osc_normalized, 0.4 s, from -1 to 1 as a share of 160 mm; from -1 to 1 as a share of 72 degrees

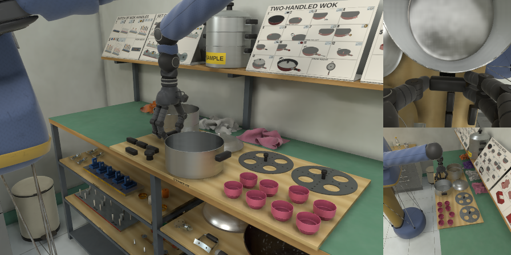R 646 -7 115, -1 0 -100, -100 -2 1, 56, tips 0 -40 177, 15 38 178, -15 39 178. Camera -44 -806 473, 68 67 -31, 70 -71 0

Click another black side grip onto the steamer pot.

[-0.001, 0.000, -0.020, 0.000, 0.000, 0.000, 0.46, 0.000, 0.000, 0.000, 0.000, 0.000, 0.000, 0.000, 0.000, 0.000]
